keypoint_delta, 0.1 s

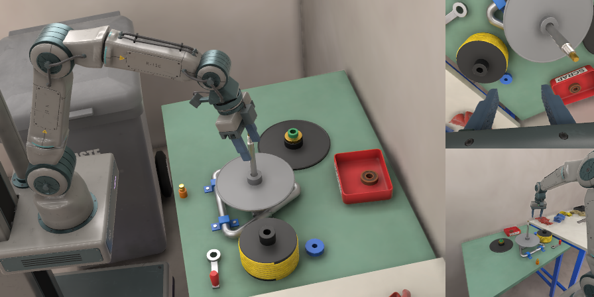R -68 1110 1200, 27 96 -9, 35 0 94, 56. Camera 1379, -8 68 73, 99 12 0

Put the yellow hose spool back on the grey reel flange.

R516522457492505509472506515
